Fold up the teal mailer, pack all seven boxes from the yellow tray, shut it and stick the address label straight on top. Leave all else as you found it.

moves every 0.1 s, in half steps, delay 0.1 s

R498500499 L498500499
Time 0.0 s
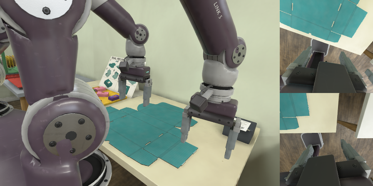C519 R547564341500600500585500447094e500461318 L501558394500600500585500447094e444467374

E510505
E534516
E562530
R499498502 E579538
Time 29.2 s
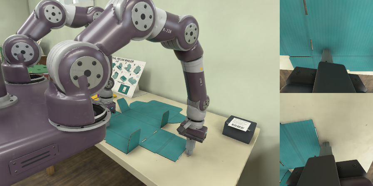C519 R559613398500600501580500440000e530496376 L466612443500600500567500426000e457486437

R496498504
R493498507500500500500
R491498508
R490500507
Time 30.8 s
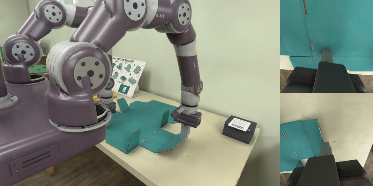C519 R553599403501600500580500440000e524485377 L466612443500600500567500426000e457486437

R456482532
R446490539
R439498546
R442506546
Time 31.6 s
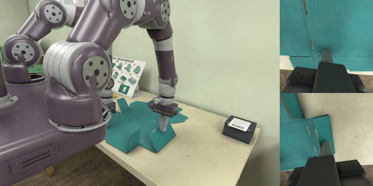C519 R532599418500600500580500440000e511482387 L466612443500600500567500426000e457486437

R531486477 L497506500
R557476456 L484472504
R570480446 L466440510499498501500
R569480445 L440444520500492500500
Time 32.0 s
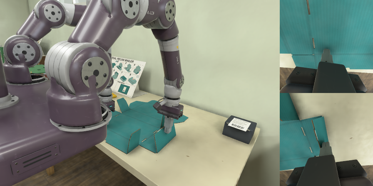C519 R540598413500600501580501440000e514482384 L464608444500600500567500426000e456484437

R559476451499500499509 L415472529500488500500
R532464473 L401490534500486500500
R506456495499500499540 L398496537500484500500
R483472511499500499540 L398500537500484500500
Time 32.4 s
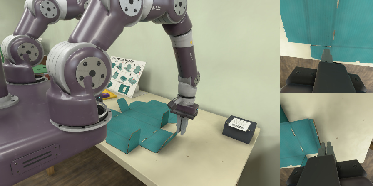C519 R550591405500600501580501440023e520479377 L446602450500600500574500432000e443475444

R472502517500500500524 L404504534501486501500
R475534517 L432522527500490503500
R482550513500500500487 L463538516500494503500
R485544514 L487538507501496501500
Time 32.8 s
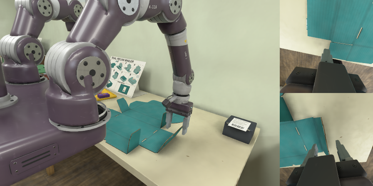C519 R545594409500600500580500440062e517478379 L429606456500600499579499439000e427478452

R481528512500500500460 L496528501
R475510517501500499472 L497520497
R472498520501500499487 L499514499
R481494512 L499512499
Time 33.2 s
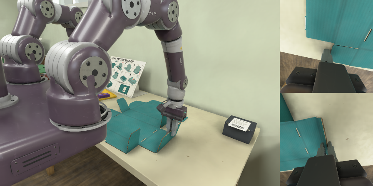C519 R541599412500600500580500440004e516483383 L428612457500600500580500440000e426484454

R494498503 L499512499
L500508500
hold
hold
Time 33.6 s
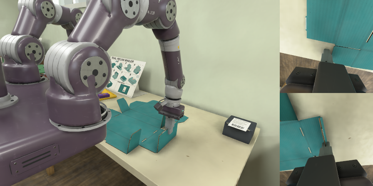C519 R539598413500600500580500440002e515482384 L428613457500600500580500440000e427486455

R500502500 L501504499
R500506500 L504498496
L507498496
L509498495
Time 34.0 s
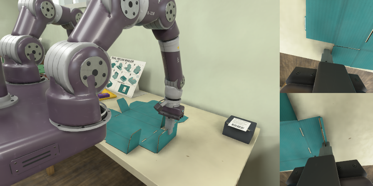C519 R539599413500600500580500440002e515483384 L429613456500600500580500440000e427485454

L509500495
L507500496
L504500496
L504500496
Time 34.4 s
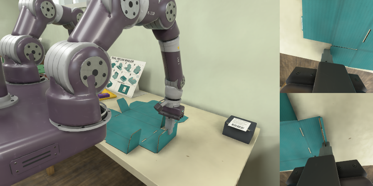C519 R539599413500600500580500440002e515483384 L430613456500600500580500440000e429485454

L503496497
R497502500501500501500 L503488497
L506472495
L509458492
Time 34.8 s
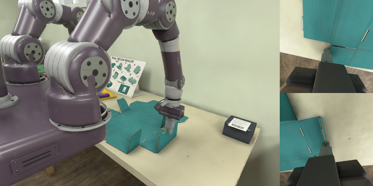C519 R539599413501600500580499440002e515483384 L431611455500600500580501440000e429484453

L516450488
L522450482
Re500502497 L528456480e517458471
L534462474
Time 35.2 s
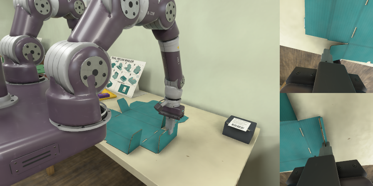C519 R540599413502600499580498440002e515483384 L434600453500600501580500440000e430475448

L541470470
L548480467
L554486464
L557486461
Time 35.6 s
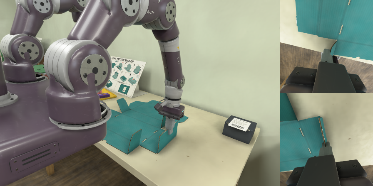C519 R539599413501600500580499440002e515483384 L442595446500600501580501440000e437468442

L558498460
L557512461
L552524465
L545536469
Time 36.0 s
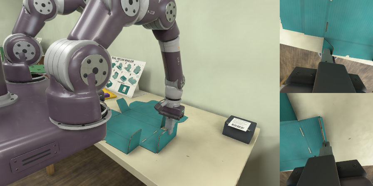C519 R539599413500600500580500440002e515483384 L454597437499600501580501440000e448469434

L536546475
L528548483
L517542489
L509534495
